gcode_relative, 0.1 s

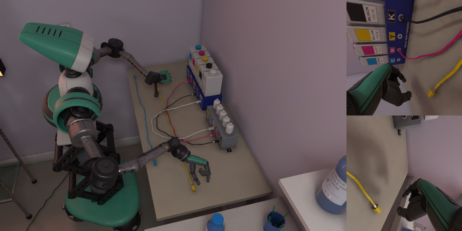R 523 -485 69, 5 -73 -68, 100 7 0, 16, tips 15 25 125, 15 69 126, 6 43 74, -10 40 66, -21 39 59. L 510 287 69, -2 75 -66, -100 -3 0, 16, tips 16 -25 124, 15 -69 126, 7 -43 74, -10 -41 66, -21 -39 59. Base. Camera 237 -1101 1138, 17 69 -70, 97 -24 -1

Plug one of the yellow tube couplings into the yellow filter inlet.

T1 G91 G1 X-4.6 Y2.0 Z-4.4 A0.0 B0.0 C-0.5 S16.2
T2 G91 G1 X-4.5 Y-2.2 Z-4.3 A0.0 B0.0 C0.0 S16.1
